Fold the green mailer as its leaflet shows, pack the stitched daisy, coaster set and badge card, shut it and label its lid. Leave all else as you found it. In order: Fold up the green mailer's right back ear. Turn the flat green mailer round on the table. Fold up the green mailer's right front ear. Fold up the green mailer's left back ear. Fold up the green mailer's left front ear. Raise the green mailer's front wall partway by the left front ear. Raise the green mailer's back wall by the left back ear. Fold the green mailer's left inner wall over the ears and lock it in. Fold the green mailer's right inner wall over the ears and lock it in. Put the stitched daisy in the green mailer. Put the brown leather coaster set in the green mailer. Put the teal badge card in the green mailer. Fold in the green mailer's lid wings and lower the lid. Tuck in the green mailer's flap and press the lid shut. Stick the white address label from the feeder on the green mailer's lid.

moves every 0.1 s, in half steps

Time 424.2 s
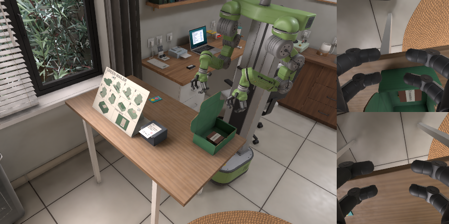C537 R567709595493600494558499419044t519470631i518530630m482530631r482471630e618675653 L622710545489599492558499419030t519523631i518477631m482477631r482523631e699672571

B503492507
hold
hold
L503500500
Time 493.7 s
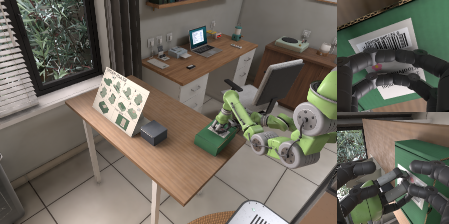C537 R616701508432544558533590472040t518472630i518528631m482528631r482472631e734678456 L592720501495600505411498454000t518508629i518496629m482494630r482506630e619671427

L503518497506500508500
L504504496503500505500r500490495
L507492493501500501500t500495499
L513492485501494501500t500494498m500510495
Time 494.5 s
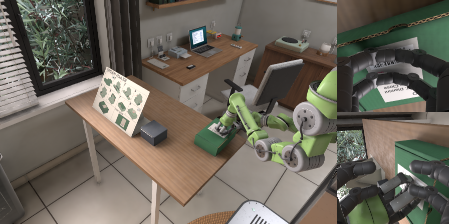C537 R616701508432544558534590471040t518472630i518528631m482528631r482472631e734678456 L596720497492599507415497448000t518507630i518497630m482495631r482506631e622674420

L501522499499500499500
L501522499496500496500
L501522499491500492500
L501522499489500488500
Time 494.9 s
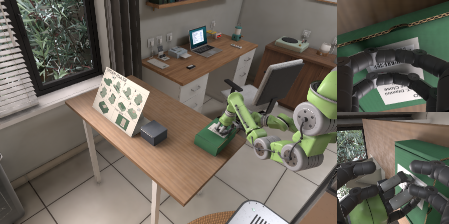C537 R616701508432544558534590472040t518472630i518528631m482528631r482472631e734678456 L596720497496600504415498448000t518508629i518497629m482495630r482506631e622673422

L501516496489498488500t500495498i500507497m500509495
L494488489493494493500t500502500i500499499m500500498r500498498
L487456478496488496500t500515503i500483502m500485502r500514502
L475438462500486500500t500522502i500474502m500474502r500526502
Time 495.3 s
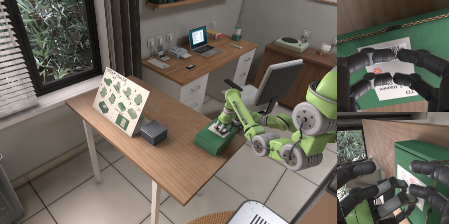C537 R616701508432544558534590471040t518472630i518528631m482528631r482472631e734678456 L595714494500600500418500443012t518517632i518488631m482487631r482512631e620670424

L465442443500488500500t500521501i500474502m500475502r500525502
L459448435500490500500
L458454439497490500500
L472474462497494500500t500501500
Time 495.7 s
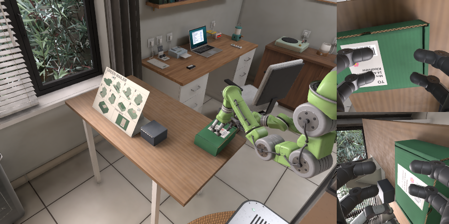C537 R616701508432544558534590471040t518472630i518528631m482528631r482472631e734678456 L587703481500600501422500437050t518533632i518467632m482467632r482533633e620666416

hold
L499502499
hold
hold
hold
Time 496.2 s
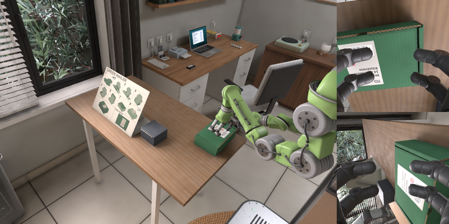C537 R616701508432544558534590471040t518472630i518528631m482528631r482472631e734678456 L586703481500600500422500437050t518533632i518467632m482467632r482533633e619665415

R501502499
hold
R501504499
R501504499
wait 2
R509478511491502492500t500495501i500505501m500505501r500495501 L499480483t500504505i500495506m500495506r500505506
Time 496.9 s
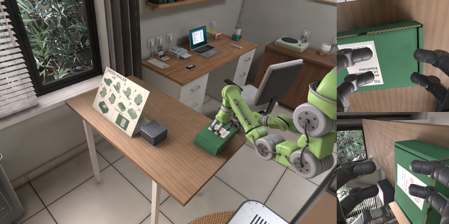C537 R617701508432545558534589471041t518472630i518529631m482528631r482472631e734678456 L586702481500600500422500437050t518533632i518467632m482466632r482533633e619665415

R520452523483502483500 L496456465
R523438525482500478500t500496501i500504501 L494444455t500503504i500496505m500497505
R521444521483498480500 L495448458i500499502
R512466513489498488500 L496468475
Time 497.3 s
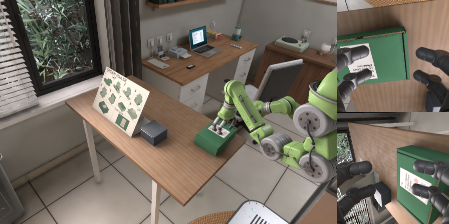C537 R621689513439561552546580460050t518467632i518533632m482533632r482467632e727676452 L585690472500600501422500437059t518537638i518462638m482462639r482538638e621658410

hold
R500502503
Lt500501501
hold
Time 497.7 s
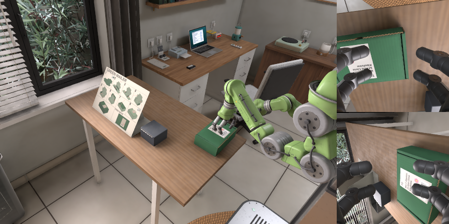C537 R621688514440562551547579460050t518467632i518533632m482533632r482467632e725676451 L585690472500600500422500437060t518537638i518462639m482462639r482538638e621657409

R501502499 Lt500501501
hold
R501502499 L501504499
hold
hold
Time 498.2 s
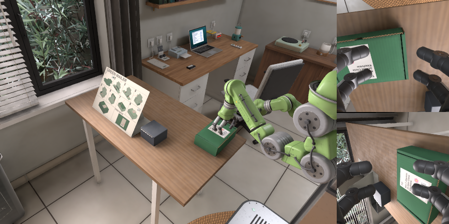C537 R621688513440562551547579460050t518467632i518533632m482533632r482467632e726676451 L585690472500600500422500437061t518538639i518462639m482462639r482538638e621657409

hold
hold
hold
hold
